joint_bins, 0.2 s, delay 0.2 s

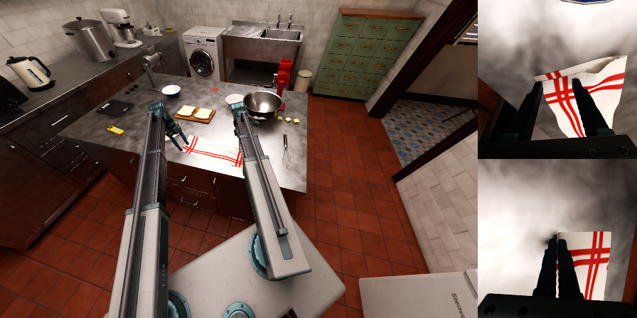R joints 19 100 104 -8 -109 -67, 539 -374 21, -35 -2 -94, -68 69 24, 3. L joints -15 192 194 15 -102 -134, 747 -75 19, -27 -18 -94, 49 -87 3, 46. Torso joints 655. Camera 28 -38 700, 54 -31 -78, -49 -87 0

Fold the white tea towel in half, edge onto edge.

128 128 128 128 128 128 0 128 132 132 137 126 143 35 128
